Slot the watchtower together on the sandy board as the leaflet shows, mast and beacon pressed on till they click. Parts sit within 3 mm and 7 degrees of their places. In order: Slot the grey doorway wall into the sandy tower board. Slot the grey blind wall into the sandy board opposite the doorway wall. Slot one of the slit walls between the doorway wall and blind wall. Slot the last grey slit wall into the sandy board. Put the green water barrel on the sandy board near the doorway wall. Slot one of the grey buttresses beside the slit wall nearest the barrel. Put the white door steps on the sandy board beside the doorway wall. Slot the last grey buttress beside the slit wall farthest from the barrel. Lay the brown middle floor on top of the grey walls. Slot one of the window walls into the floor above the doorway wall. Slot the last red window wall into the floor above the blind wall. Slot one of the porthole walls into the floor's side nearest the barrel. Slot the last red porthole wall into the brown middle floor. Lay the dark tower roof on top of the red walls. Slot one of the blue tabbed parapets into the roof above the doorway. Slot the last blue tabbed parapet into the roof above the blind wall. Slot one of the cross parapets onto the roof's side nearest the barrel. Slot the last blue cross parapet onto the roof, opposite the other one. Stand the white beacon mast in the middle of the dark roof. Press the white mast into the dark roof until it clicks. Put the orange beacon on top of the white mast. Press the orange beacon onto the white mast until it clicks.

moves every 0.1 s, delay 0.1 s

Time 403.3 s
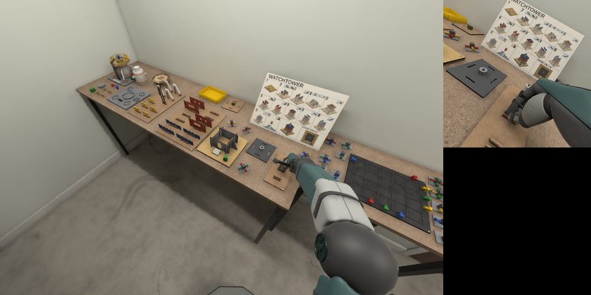C550 R572675366481597513555500584000t515541625i524555626m507555626e549578262 E591550

hold
hold
R500490499i498492497
R500480499
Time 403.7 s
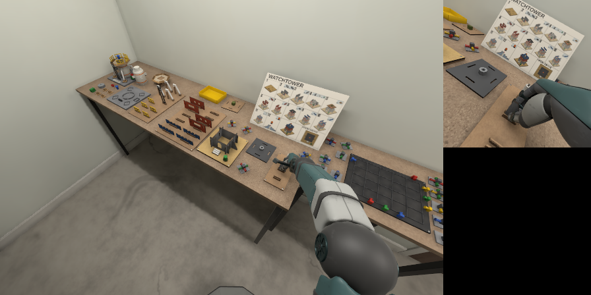C550 R572675366481597513555500584000t515541624i524555625m507555626e549578262 E591550

R500474498499498499500
R499473498497496498500
R499481496495494497500
R498491494494492496500
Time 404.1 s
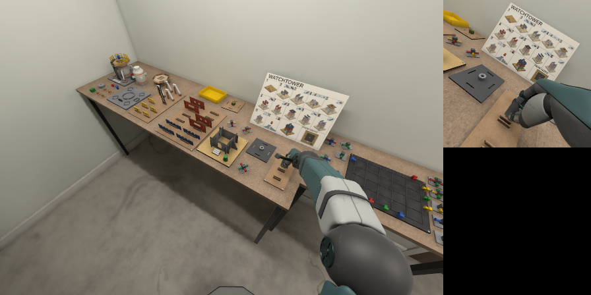C550 R572664365482598509552501586000t515541624i523555625m507555625e548572258 E591550

R498497492492489494500
R497498490491487493500
R497498489490486493500
R497498490490485494500
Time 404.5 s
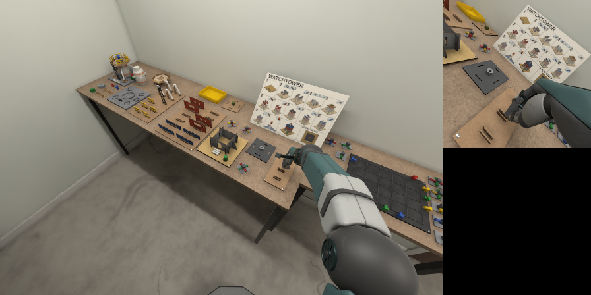C550 R571663362489599497539507592000t515541624i523555625m507555625e547571258 E591550

R497499490490485494500
R497499489491485494500
R497499489491484495500
R497499489491484495500
